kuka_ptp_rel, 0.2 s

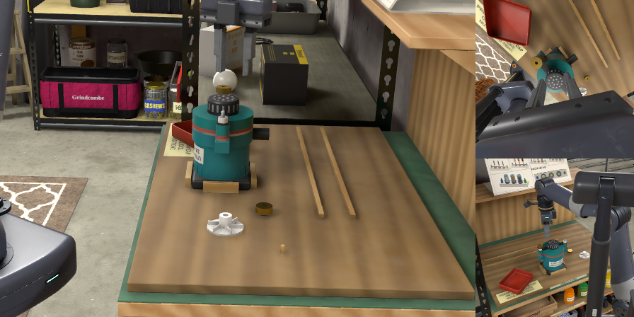R joints -50 25 57 0 98 130, 355 356 214, 0 -1 -100, 98 18 0, 38. Torso joints 405. Camera 1040 -715 525, -50 79 -35, 84 54 3

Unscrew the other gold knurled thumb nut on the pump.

PTP_REL {A1 -3.91, A2 -0.11, A3 0.56, A4 -0.08, A5 -0.52, A6 22.66}
